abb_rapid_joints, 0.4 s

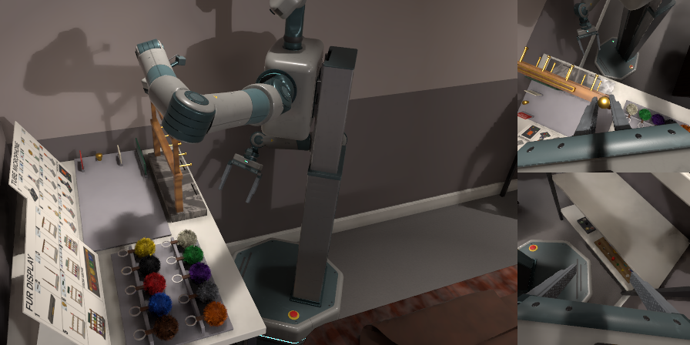R joints -32 10 -14 125 -150 69 -68, 261 -65 641, 24 54 -80, 96 -22 14, 128. L joints 142 72 -122 133 -53 85 121, 359 311 1146, -12 -25 -96, -90 43 0, 27. Torso joints 731. Base. Camera -170 1527 1828, 17 -82 -54, -97 -23 5
T_ROB_R: MoveAbsJ [-31.7,9.9,-14.0,125.1,-150.3,68.7,-67.7], vmax, fine, tool0;
T_ROB_R: g_MoveTo 128.0;
T_ROB_L: MoveAbsJ [142.3,72.2,-122.1,132.7,-53.3,85.3,121.4], vmax, fine, tool0;
T_ROB_L: g_MoveTo 26.9;
Set_torso [731.0];
Set_base [0.0,0.0,0.0];

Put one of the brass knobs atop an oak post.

T_ROB_R: MoveAbsJ [-31.7,9.9,-14.0,125.1,-150.2,68.6,-67.7], vmax, fine, tool0;
T_ROB_L: MoveAbsJ [143.1,72.4,-122.5,133.1,-53.1,85.3,121.6], vmax, fine, tool0;
T_ROB_L: g_MoveTo 0.0;
